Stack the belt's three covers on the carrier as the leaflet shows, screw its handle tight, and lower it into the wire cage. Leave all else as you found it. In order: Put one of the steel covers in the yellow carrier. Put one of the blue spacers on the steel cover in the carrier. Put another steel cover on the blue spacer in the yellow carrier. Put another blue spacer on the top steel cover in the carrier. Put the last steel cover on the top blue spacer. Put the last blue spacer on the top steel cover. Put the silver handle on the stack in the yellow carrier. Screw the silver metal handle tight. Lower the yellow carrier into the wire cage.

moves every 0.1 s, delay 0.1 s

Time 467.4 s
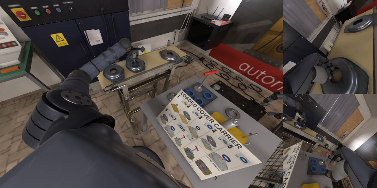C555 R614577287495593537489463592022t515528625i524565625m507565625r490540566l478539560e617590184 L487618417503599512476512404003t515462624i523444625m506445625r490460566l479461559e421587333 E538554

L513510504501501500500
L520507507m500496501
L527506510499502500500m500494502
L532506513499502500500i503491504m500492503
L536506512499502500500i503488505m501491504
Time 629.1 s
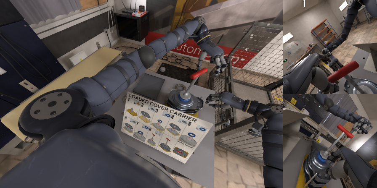C555 R599622318466588533436453561009t515535624i524560626m506559625r490540566l478539560e603606219 L585582342518594471448534579080t515501624i524405626m507406625r490460566l478461559e502559337 E538554

L518499469500491499500t500503500e488515506
L507498463500490499500t500503500i500495500m500495500e476521511
L492499464500490500500e466524513
L479499471499490499500t503500500m500497500e460521515
L469499485499490499500
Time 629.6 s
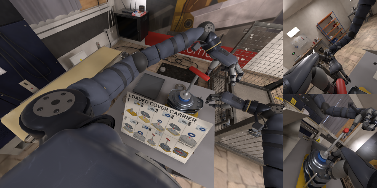C555 R598622318466588533437453561009t515535624i524560626m506559625r490540566l478539560e603606219 L589581326523594476436533569095t512509623i524398626m507399625r490460566l478461559e494567340 E538554

L464500500499490500500t504500501
L467500517499489500500t504502500
L475500530500489500500
L488500539500490500500t502504499
L503500542500490500500t500504499
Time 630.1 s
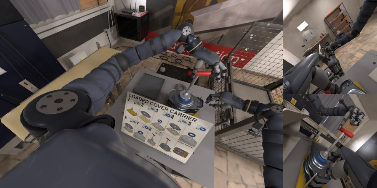C555 R599621318466588533436453561009t515535624i524560626m506559625r490540566l478539560e604606219 L574581332528594481424534555093t518506625i524398626m507398625r490460566l478461559e473572346 E538554

L519501538500490500500t498503499
L531500528500490500500t496502499
L539500514500490500500e529489495
L540500499501490500500t495497500e527491494
L534499484501490500500t496494501e519494495
